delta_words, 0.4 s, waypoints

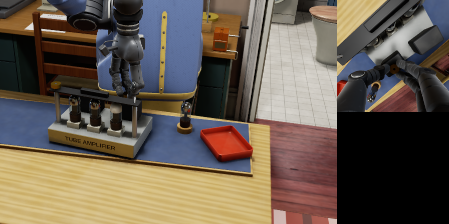R -86 582 1148, 1 100 0, -55 0 84, 14, tips 0 -18 176, 15 17 178, -15 19 178. Camera 725, 2 49 87, 100 -5 0

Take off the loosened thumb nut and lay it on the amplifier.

R down 3 tipaway 0 open 7t500496500i500504500m500504500
